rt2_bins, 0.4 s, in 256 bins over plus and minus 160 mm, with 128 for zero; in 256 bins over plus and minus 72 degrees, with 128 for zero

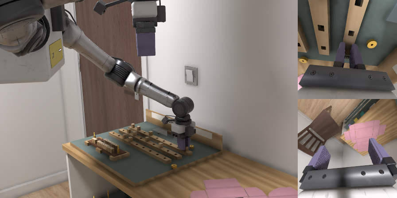R 365 -367 1401, 0 0 -100, 0 100 0, 94. L 536 260 893, 0 0 -100, 83 56 0, 15. Base. Camera 332 -1241 1513, 4 96 -26, 100 -5 -4

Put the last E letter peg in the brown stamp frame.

0 128 128 128 128 128 128 0 128 128 137 128 128 128 255 128 128 128
